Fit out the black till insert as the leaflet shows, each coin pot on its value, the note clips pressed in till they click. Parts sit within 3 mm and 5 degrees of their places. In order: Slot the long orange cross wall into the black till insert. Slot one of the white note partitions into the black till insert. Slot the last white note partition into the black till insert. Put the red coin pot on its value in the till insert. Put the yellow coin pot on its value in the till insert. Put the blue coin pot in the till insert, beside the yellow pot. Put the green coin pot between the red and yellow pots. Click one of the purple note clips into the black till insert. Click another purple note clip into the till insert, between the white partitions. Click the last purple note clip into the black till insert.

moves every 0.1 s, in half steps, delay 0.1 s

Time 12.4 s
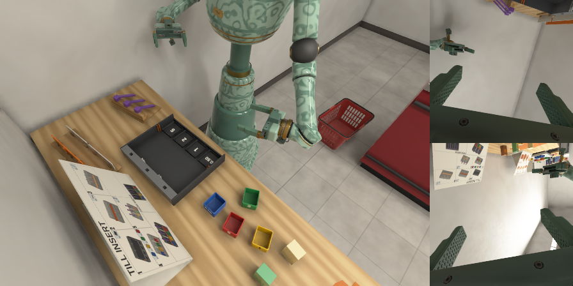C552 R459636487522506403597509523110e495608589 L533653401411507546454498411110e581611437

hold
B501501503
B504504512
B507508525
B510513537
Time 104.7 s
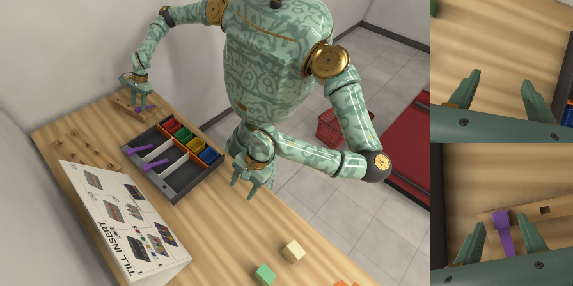C552 R416698453479592467416501555048e451633538 L527678338477594475427500568061e611634337

R496518494500500500460
R500508498500500500460
R500500500500500500460
hold
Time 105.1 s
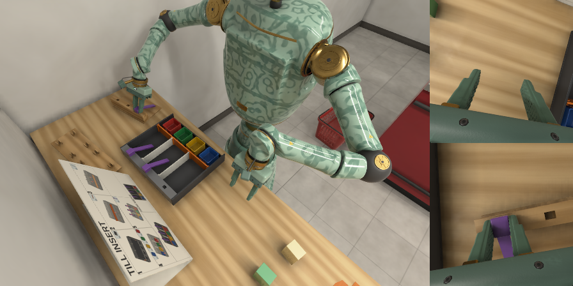C552 R416700452479592467416500555023e451635537 L527678338477594475427500568061e611634337

R500492500
R500476500
R500452500
R500428498
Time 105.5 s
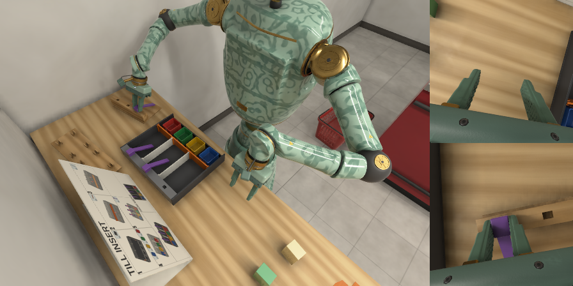C552 R416695452479592467416501555023e450633538 L527678338477594475427500568061e611634337

R509422480
R525430445500502500500
R538450413500504500500
R545476395500506500500
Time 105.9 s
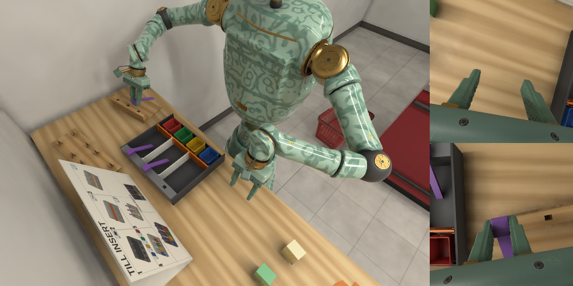C552 R420680441479592467417501556023e446634530 L527678338477594475427500568061e611634337

R549494387500506502500
R551500387498506502500
R551498389498506500500
R553498387498506500500
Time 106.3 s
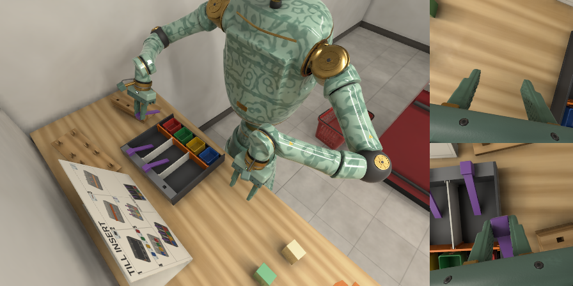C552 R431680416477592468420501560023e443644505 L527678338477594475427500568061e610634337

R551498389500506502500
R553500387500506500500
R551500389498506500500
R551498389498506500500
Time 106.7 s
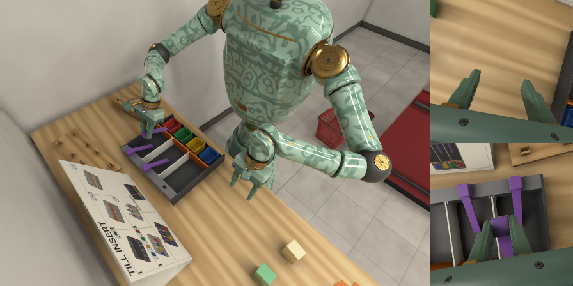C552 R442680391475592470423500564023e447646478 L527678338477594475427500568061e610634337

R551498389498506500500
R551500389498506500500
R551502389498506500500
R549504393498506502500
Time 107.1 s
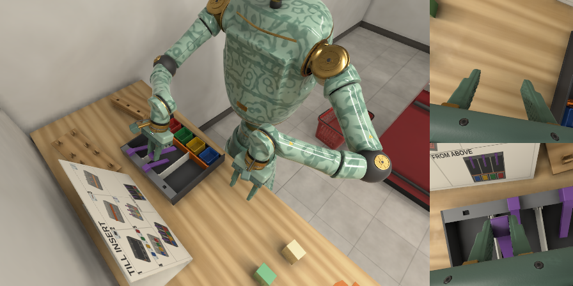C552 R452680367474592471426500568023e458643453 L527678338477594475427500568061e610634337

R542522411
R526550441498502500500
R511562472
R504554492
